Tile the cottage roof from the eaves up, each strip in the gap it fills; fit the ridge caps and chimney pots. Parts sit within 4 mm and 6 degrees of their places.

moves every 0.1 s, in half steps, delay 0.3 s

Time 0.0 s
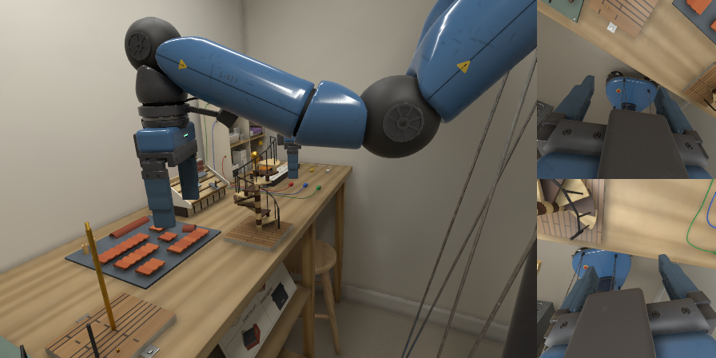C519 R521569466500600500509500600094e593534441 L468549356500600500509500600094e543514340

hold
B500501498
B500503493
B501505485
B501508478
B502510471
B502513464
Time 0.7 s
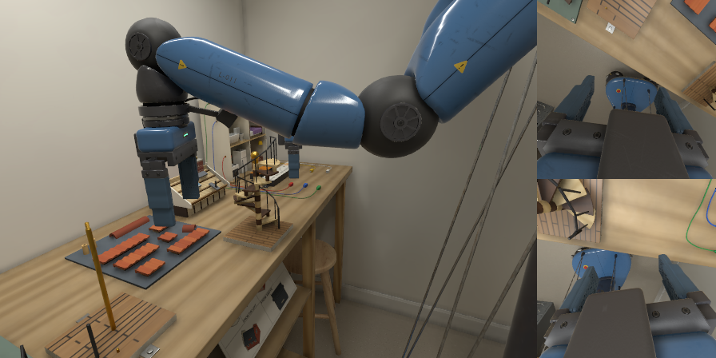C519 R522569467500600500511500599094e594534441 L468549358500600500511500599094e542514340

B502515457
B503517451
B504519446
B504521441
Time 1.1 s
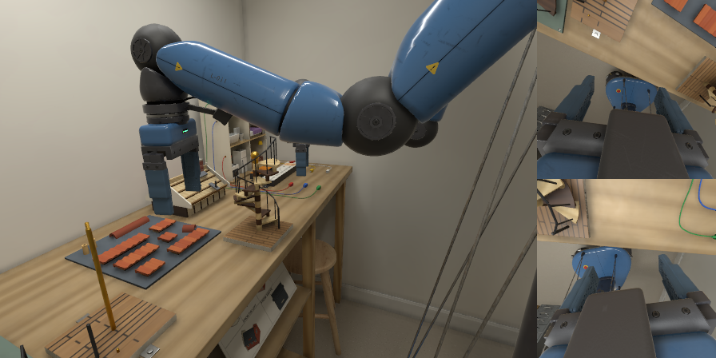C519 R530569472500600500521500598094e598534439 L465549369500600500521500598094e538514344

B504522436
B504524431
B505526427
B505527424
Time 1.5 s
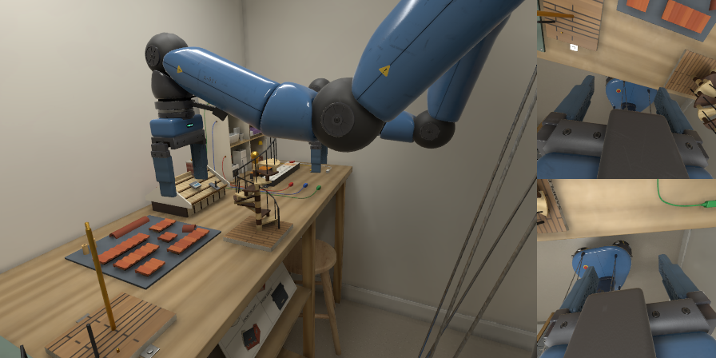C519 R545569479500600500537500593094e606534435 L463549388500600500537500593094e531514351

B505527422
B505527420
R500500500 L500500500 B506528419
B506528419
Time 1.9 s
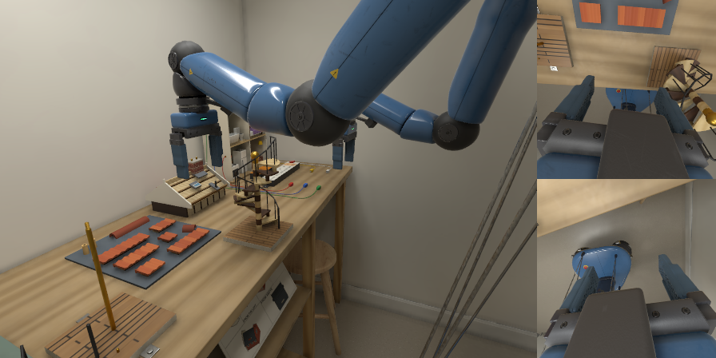C519 R566569483500600500558500582094e615534427 L465549414500600500558500582094e523514362

B506528419
B506528419
B505528421
B505527423
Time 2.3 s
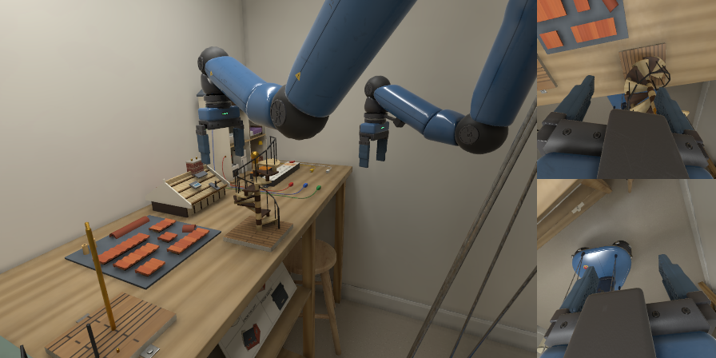C519 R590569483500600500576500565094e623534417 L475549441500600500576500565094e518514376

B505526426
B505525430
B504523434
B504521438
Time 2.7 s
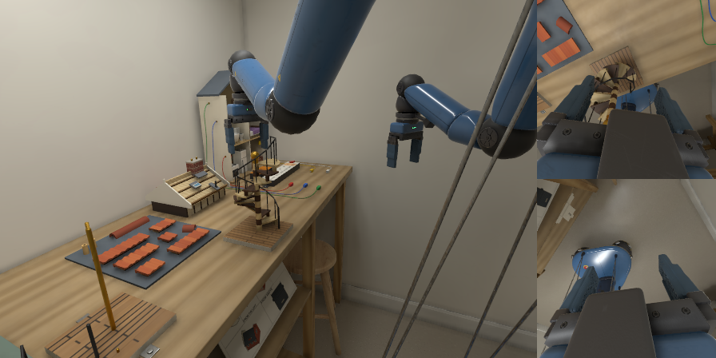C519 R612569477500600500590500544094e628534404 L490549464500600500590500544094e516514391

B504520443
B503518448
B502516454
B502514461
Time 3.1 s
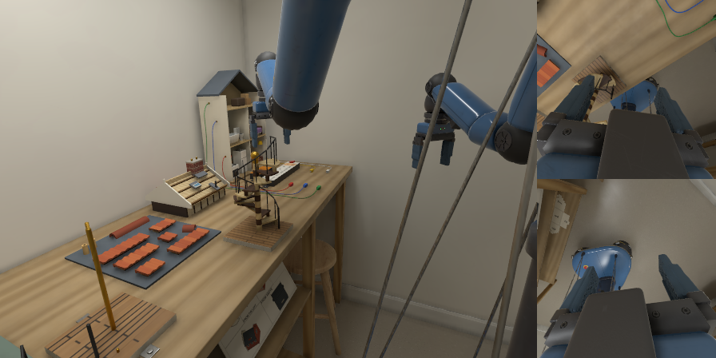C519 R628569468500600500597500525094e630534393 L507549480500600500597500525094e517514403

B502511467
B501509474
B501507481
B501504488
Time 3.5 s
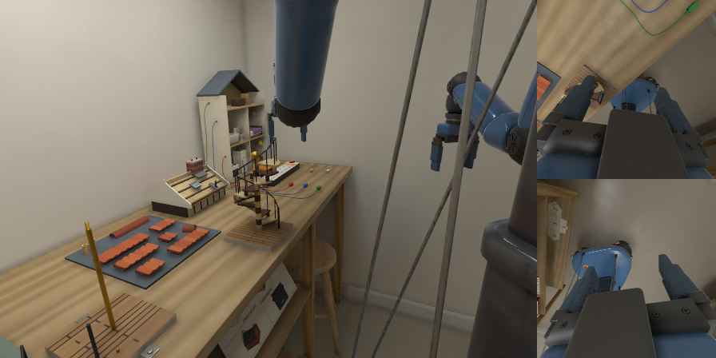C519 R639569460500600500599500512094e629534385 L520549489500600500599500512094e520514412

hold
hold
hold
hold
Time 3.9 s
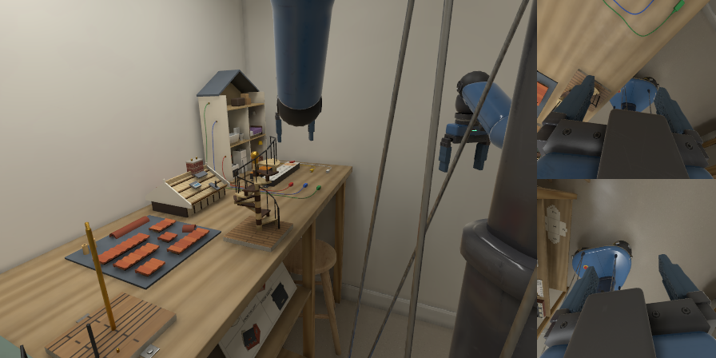C519 R642569457500600500600500506094e629534382 L525549492500600500600500506094e521514415

hold
hold
R501500502 L475502490504502499500
R503500500502500499500 L449506481508504501462
R503500500 L427510468514506501500
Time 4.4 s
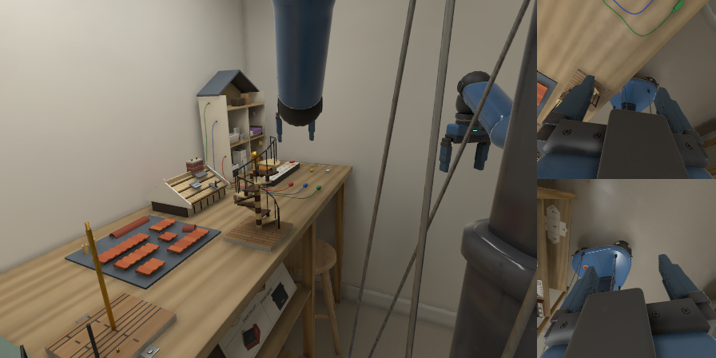C519 R642569457500600500600500507094e629534382 L525549492500600500600500507094e521514415

R503498500503500500500 L412510460517508501500
R506498500504500499500 L405514455518510503500
R506500500 L406516452518510506500
R504500502503500500500 L409518450517510507500
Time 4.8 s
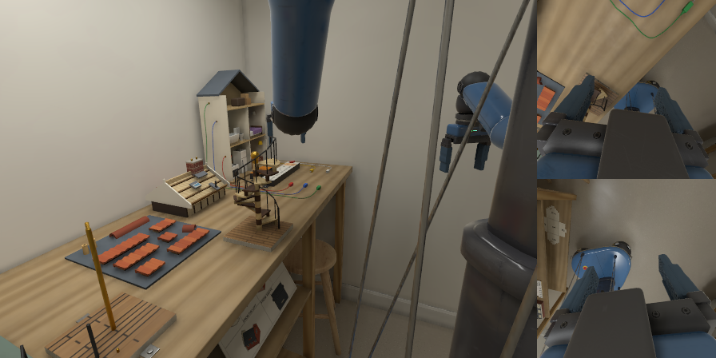C519 R643569457500600500600500507094e629534382 L515550488500600506600500504094e517519409

R505500503504502499500 L412520447517512507500
R505502503504502499500 L413522443514514507500
R505502503504500499500 L413522440514514507500
R506500500504500499500 L417524437512512508500
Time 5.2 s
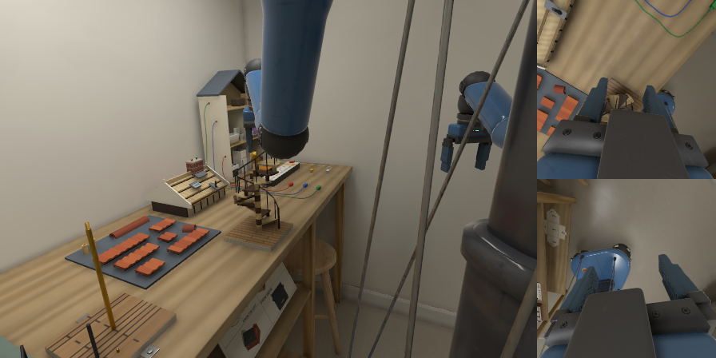C519 R644569458501600503600499507094e629534381 L494553477498598520600503496056e510528393

R506500500504500499500 L421528433509512508500
R504500502504500499500 L424528431508514506500
R505500503504500499500 L426530430507514505500
R505500503504500499500 L430532428504514505500
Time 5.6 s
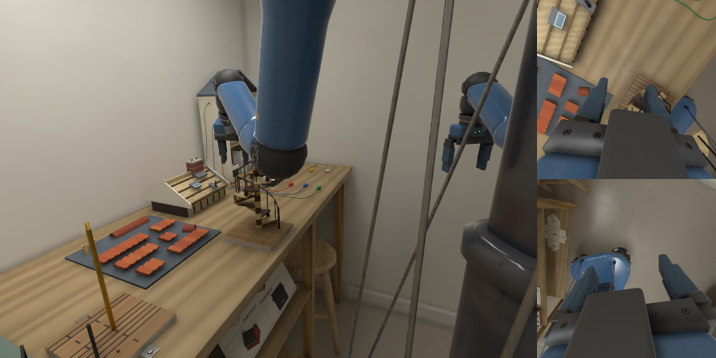C519 R645569458502600506600498506094e629534380 L475559463496595531599509486056e508533378

R504500505 L432534424501514504500
R504500505504500499500 L436538420500512500500
R505500503504500499500 L439538421499512498500
R504500502504500499500 L443540419497512497500
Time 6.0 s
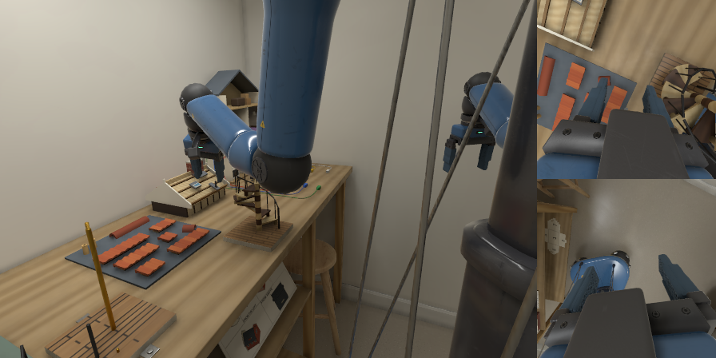C519 R646569459502600510600497506094e629534379 L459565447496593537596513476056e509535367

R504500502504500499500 L446540417499512496500
R504500502504500499500 L451542416498512494500
R504500502 L455544415496512493500
R505500503502500499500 L459546416496510490500
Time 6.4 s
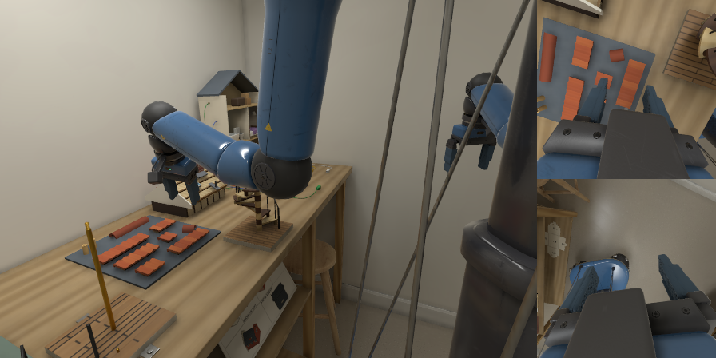C519 R647569460503599513600496506094e629535378 L445574429501593537593512466056e509535363

R504500505504500499500 L462546419496508490500
R503500503 L474544433498506491500
R503500500 L484536451498504494500
R503500500 L492520475497502497500
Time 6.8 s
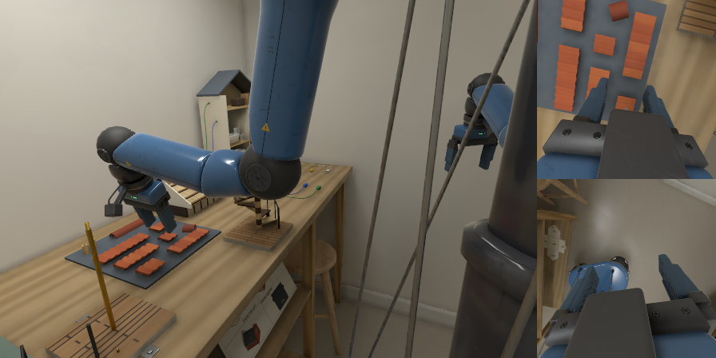C519 R648569460504599515600495505094e629535377 L435584410511593535591506458056e503534362

L498504494
R501500502
hold
hold
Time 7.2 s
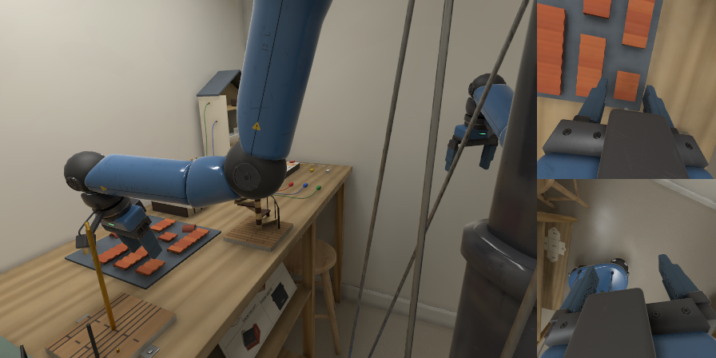C519 R649570461504599517600495505094e629535377 L431592399517593534589500455056e498533361

hold
L502518496
L503536495
L503536495
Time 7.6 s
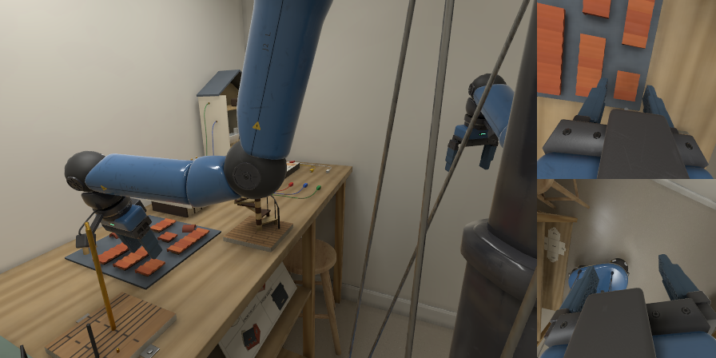C519 R649570461504599516600495505094e629535377 L431592399517593533589500455056e499533361

L500526497
L499518498
L500510500499500498460
L500504500500500500460
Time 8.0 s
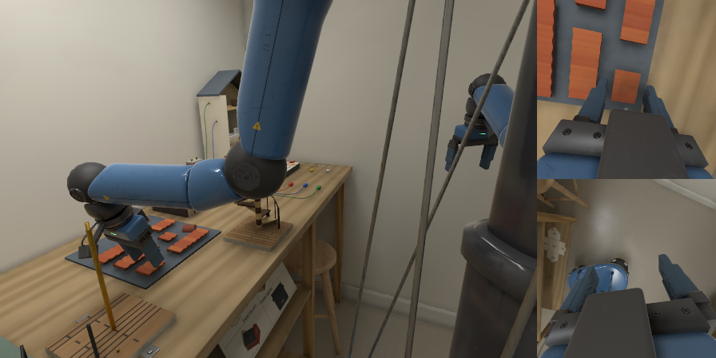C519 R649570461504599516600495505094e629535377 L431598398517593533589500455056e499534361

L500502500500500500460
hold
L500500500500500500460
L500500500500500500490
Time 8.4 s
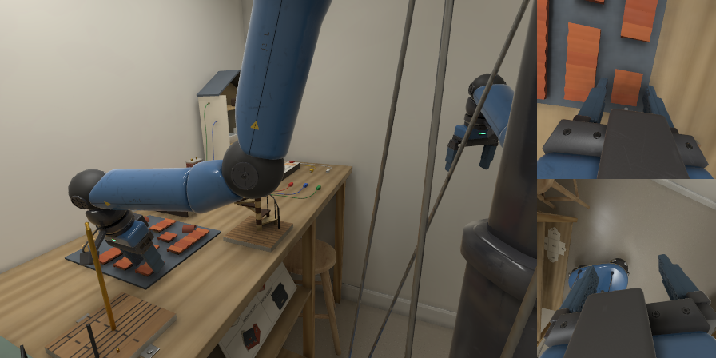C519 R649570461504599516600495505094e629535377 L431600398517593533589500455055e498533361

L502500499500500500490
L502500499500500500490
L500500500
hold
hold
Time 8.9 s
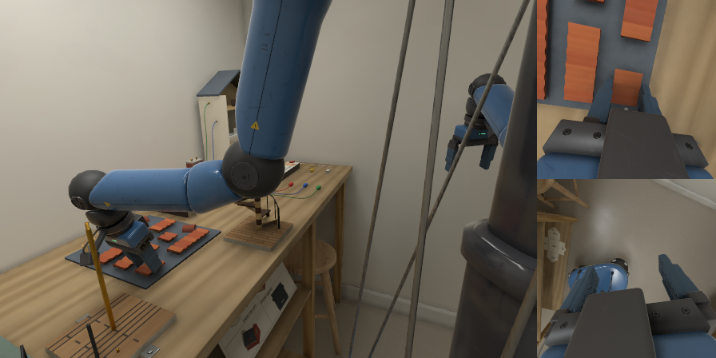C519 R649570461504599516600495505094e629535377 L431601398517593533589500455041e498533361

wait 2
L500476500
L500450506
L500442534501500504500
L502446567504500507500
L502456588505500509500
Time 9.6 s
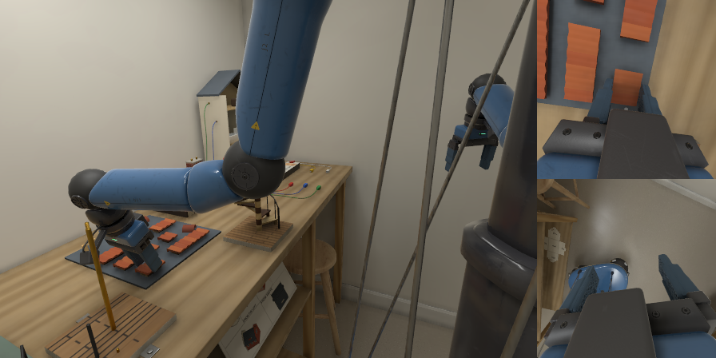C519 R649570461504599516600495505094e629535377 L431599398517593533589500455041e498533361

L501464599504500510500
L504470602505500512500
L506472601506500513500
L508476601505500515500
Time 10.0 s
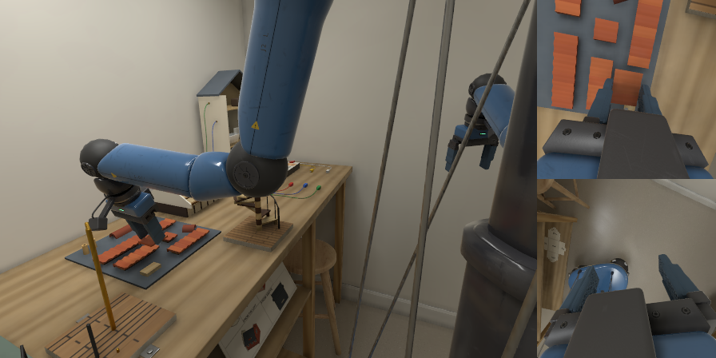C519 R649570461504599516600495505094e629535377 L431587411512593535589505455041e499533363

L513478603505498515500
L515482603505498515500
L518484603506500516500
L521488601506500516500
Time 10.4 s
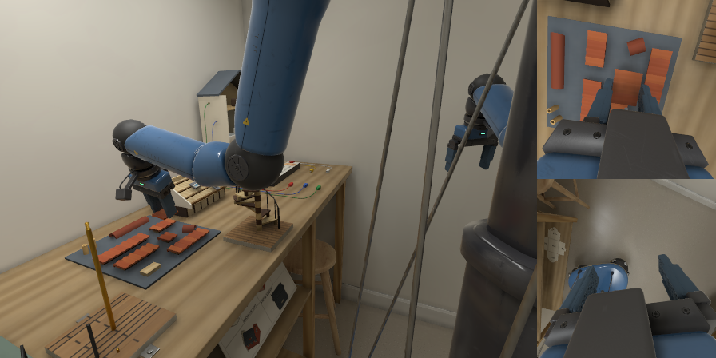C519 R649570461504599516600495505094e629535377 L432581434503593537588515455041e498532369

L526490600507500515500
L530494599506500513500
L533496599505500515500
L537500598505500515500
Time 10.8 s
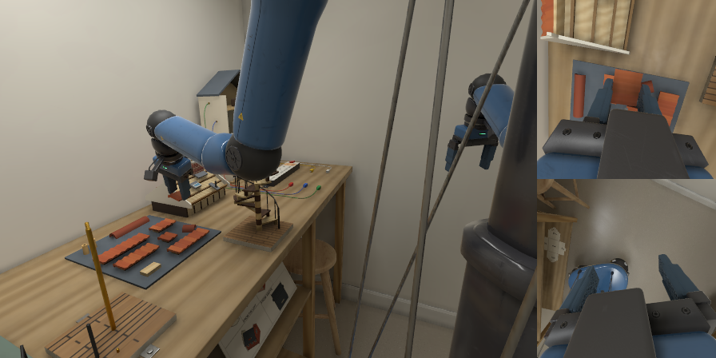C519 R649570461504599516600495505094e629535377 L436578457492591540586527457041e497531377

L540502595505498515500
L542504594505498515500
L542508594505500515500
L542512591505500512500
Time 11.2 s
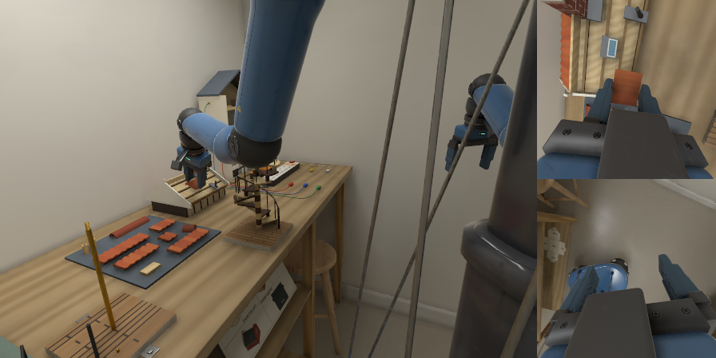C519 R649570461504599516600495505094e629535377 L443577480482588544583538458041e498528387

L541514587504500510500
L531518569501500507500
L521520548501500504500
L510514523
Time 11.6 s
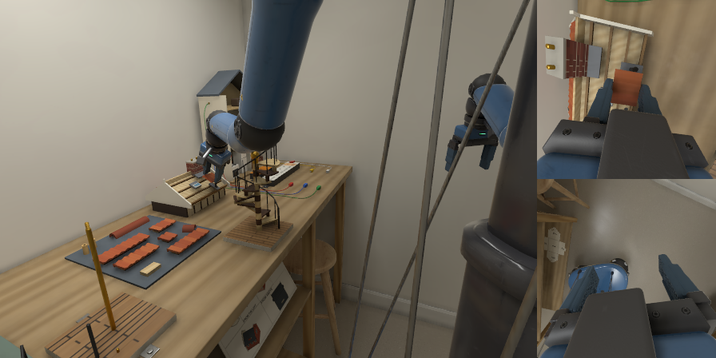C519 R649570461504599516600495505094e629535377 L453579501472584546578547460041e500522400

hold
hold
hold
hold
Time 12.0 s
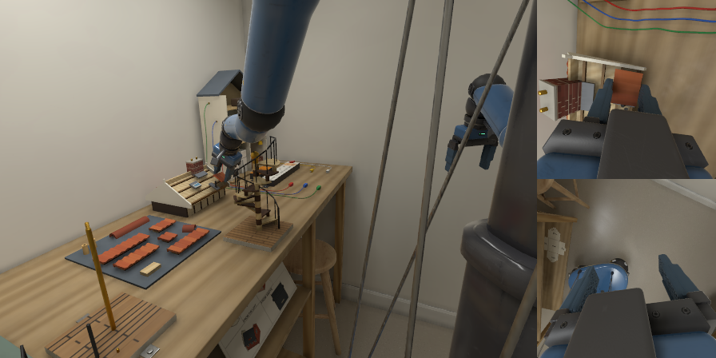C519 R649570461504599516600495505094e629535377 L458583513469583547576551460041e500515411

L494512502
L488524505501500502500
L490524504
L494516502
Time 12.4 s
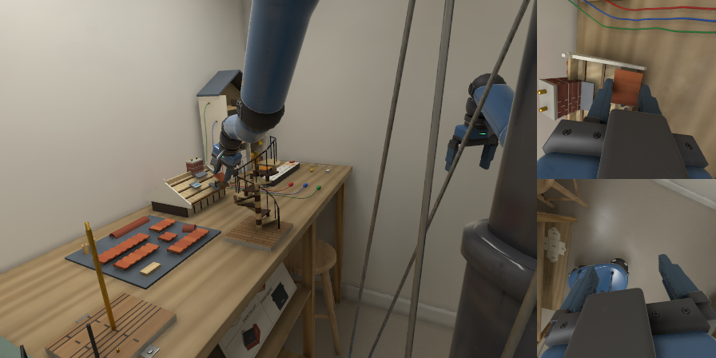C519 R649570461504599516600495505094e629535377 L458583512469583547576551461041e500515411

L498508504
L502504506500502497500
L501506507504506486500
L495510504509508477500
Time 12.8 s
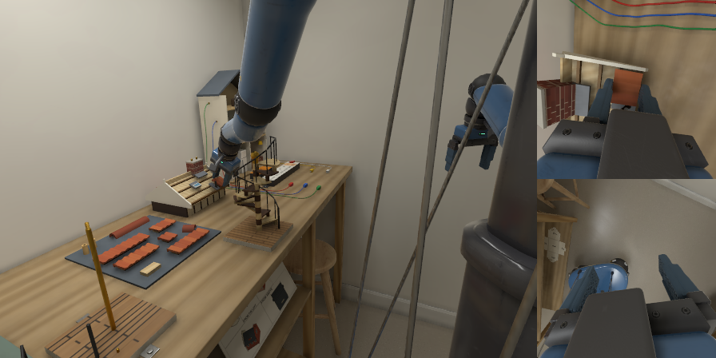C519 R649570461504599516600495505094e629535377 L456588513469582547576552461041e498512414

L494506502508506482500
hold
L500500500500500500500
hold
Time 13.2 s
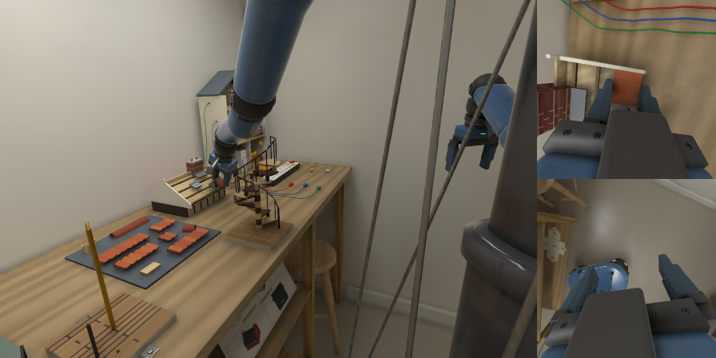C519 R649570461504599517600495505094e629535377 L455589514478583551579545460041e495509416

L500500500500500500510
L500500500500500500507
hold
hold
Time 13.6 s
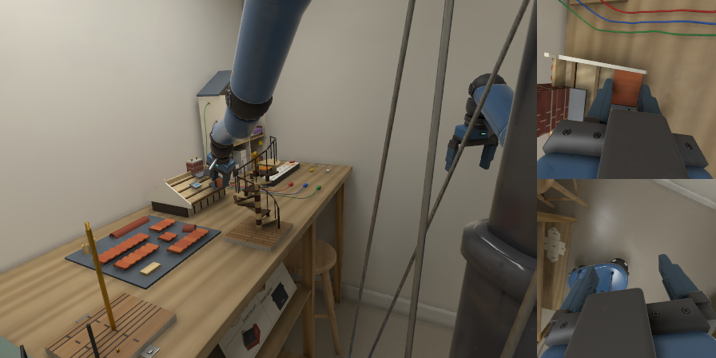C519 R649570461504599516600495505094e629535377 L455590514481583552580544460041e494509416

hold
hold
hold
hold
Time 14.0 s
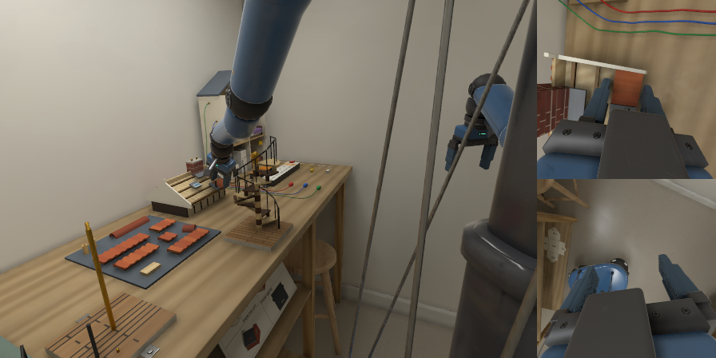C519 R649570461504599516600495505094e629535377 L455590514481583552580544460048e494509416

L512480495
L518460487500500500508
L501462459497500497500
L475472432498500494500
L456484416496500493500
L448494413495500491500
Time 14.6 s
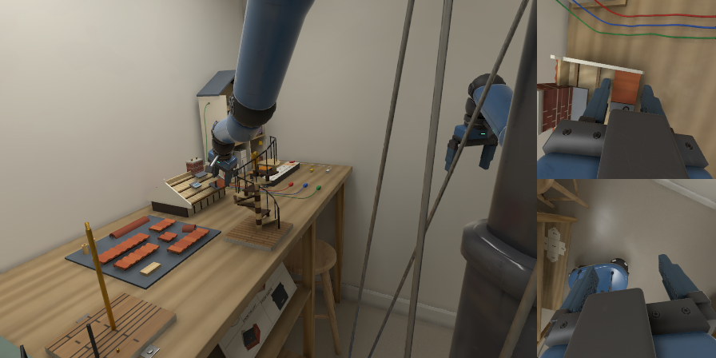C519 R649570461504599516600495505094e629535377 L457585513481583552580544459048e497514411

L445498412495500491500
L445500412494500490500
L447500414495500488500
L448500413495500488500
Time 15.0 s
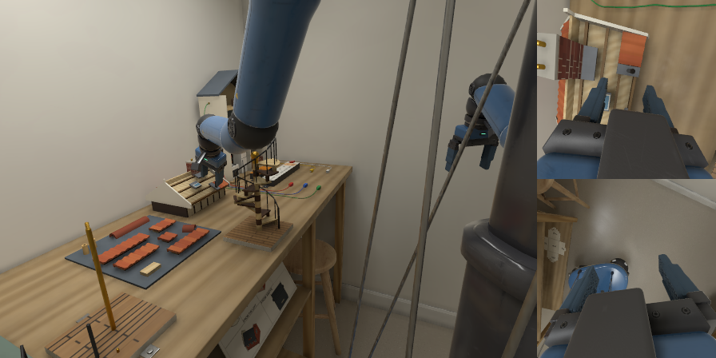C519 R649570461504599516600495505094e629535377 L449581496486586550582538458056e496523397

L447500411494500490500
L447500414494500490500
L448502413492500488500
L447502411492500488500
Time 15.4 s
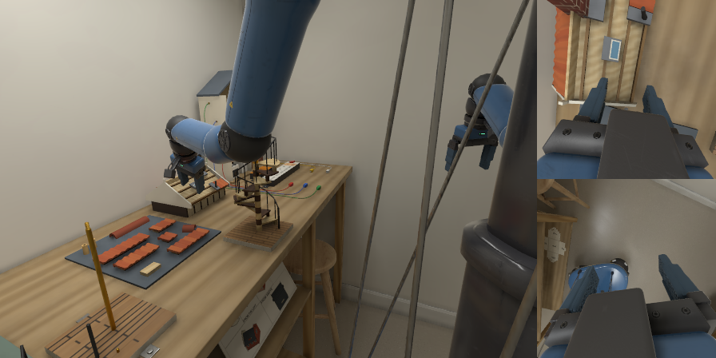C519 R649570461504599516600495505094e629535377 L438581476493588547585529457056e493526387

L447500414492498488500
L447502414492498488500
L447502414494500490500
L445502412494500490500
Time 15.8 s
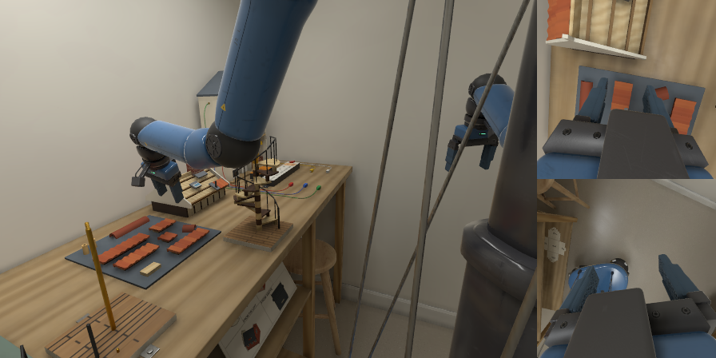C519 R649570461504599516600495505094e629535377 L426581457501591542587520456056e487527381

L448504413494500490500
L447504414495500491500
L448506416495500491500
L450508419495500494500
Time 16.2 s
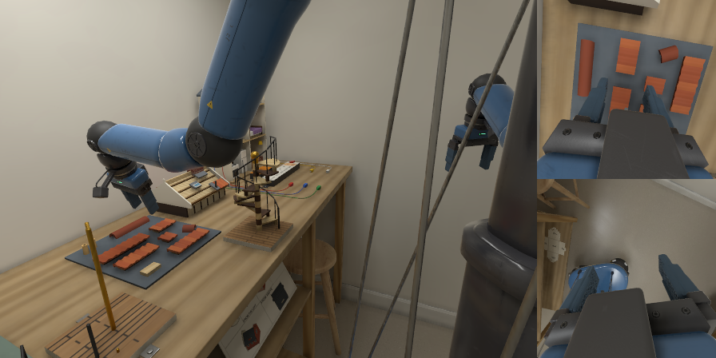C519 R649570461504599516600495505094e629535377 L414582437509592538589510455056e479524377

L459510435496500495500
L471512454497500497500
L485508476
L496502493
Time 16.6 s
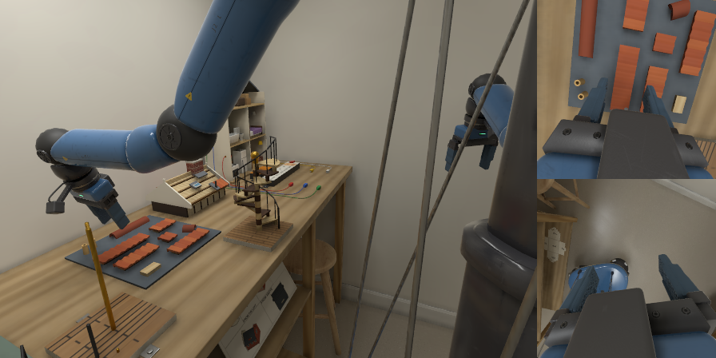C519 R649570461504599516600495505094e629535377 L403583418515592535589502455056e469520372

hold
L501498502499500498500
hold
L500500500
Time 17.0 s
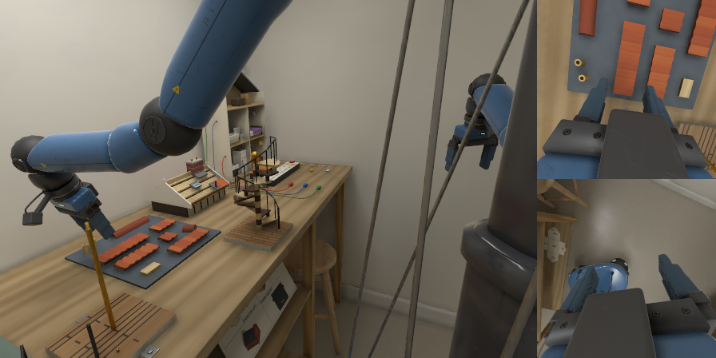C519 R649570461504599516600495505094e629535377 L399585412517593534589501455056e465517371

R500500500
R500510500e499510498 L500510500e503512500
R500524500e499524498 L500522500e502526499
R500530500e499532498 L500530500e502534499
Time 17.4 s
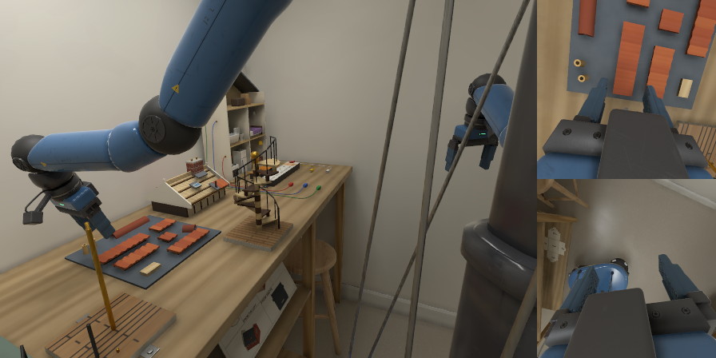C519 R649570461504599516600495505094e629535377 L399585412517593534589500455056e465517371

R500524500e500528500 L500526500e502530499
R500512500 L500512500
hold
hold
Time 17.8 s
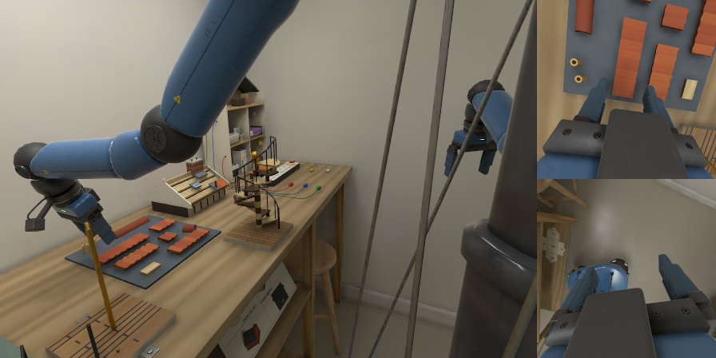C519 R649574461504599516600495505094e629539377 L399590412517593534589500455056e465521371

hold
L500500500
L500502500
L500518500
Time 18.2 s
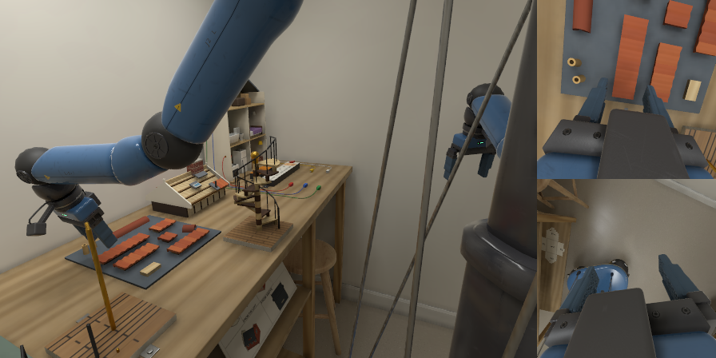C519 R649576461504599516600495505094e629541377 L399591412517593534589500455056e465523371

L500536500
L500538500
L500530500500500503500
L498520501
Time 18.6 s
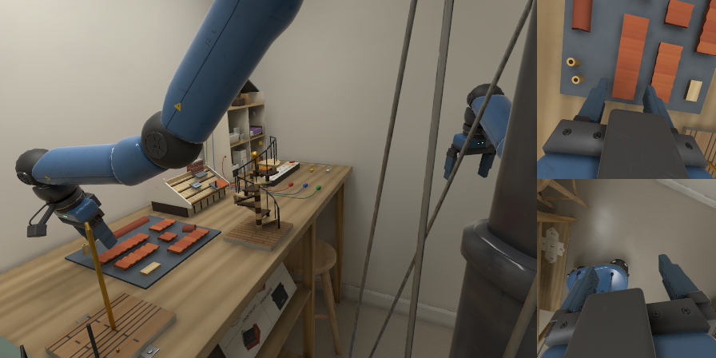C519 R649576461504599516600495505094e629541377 L399593412517593534589500455056e464523371

L500512500500500500460
L500504500500500500460
L500502500500500500460
hold
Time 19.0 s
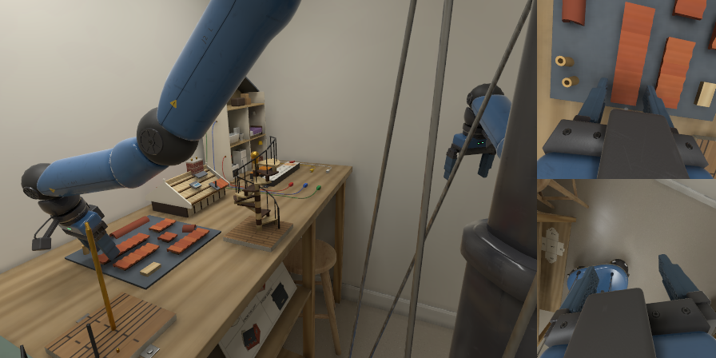C519 R649576461504599516600495505094e629541377 L399600412516593534589501455056e463521372

L500500500500500500460
L500500500500500500490
L502500499500500500490
L502500499500500500490
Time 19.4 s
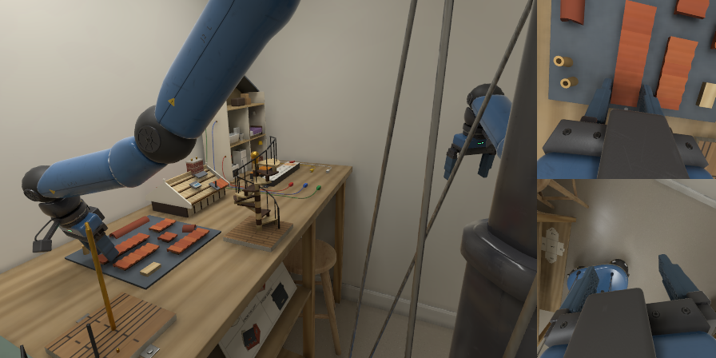C519 R649576461504599516600495505094e629541377 L399601412517593534589500455041e462521372

hold
hold
hold
hold
